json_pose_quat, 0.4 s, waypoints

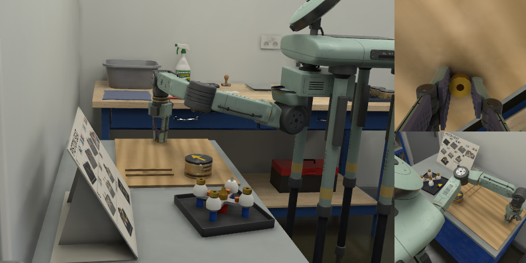R 664 -275 882, 0 0 -100, 76 -65 0, 24. Base. Camera 874 1636 1415, -18 -95 -25, -98 18 5
{"arm": {"position": [0.664, -0.275, 0.882], "rotation": [0.000, 0.909, 0.416, -0.003], "gripper": 0.024}, "base": [0.000, 0.000, 0.000]}

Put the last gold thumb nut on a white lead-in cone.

{"arm": {"position": [0.661, -0.264, 0.959], "gripper": 0.014}}
